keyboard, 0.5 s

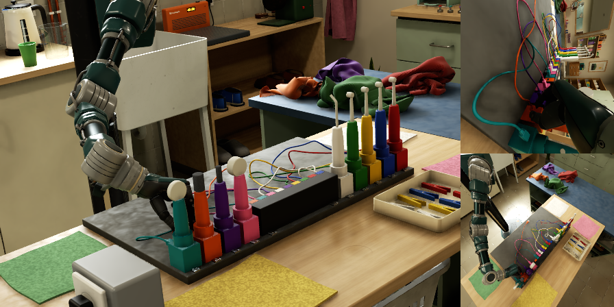R -142 647 1350, 45 78 -44, 70 0 72, 0, tips 17 36 124, 16 58 124, 7 45 63, -10 43 55, -22 42 51. Base. Camera 710, -3 34 94, 100 8 0

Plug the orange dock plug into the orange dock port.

> d1 f2 s1 thumb 1 11 -7 index 2 -10 -7
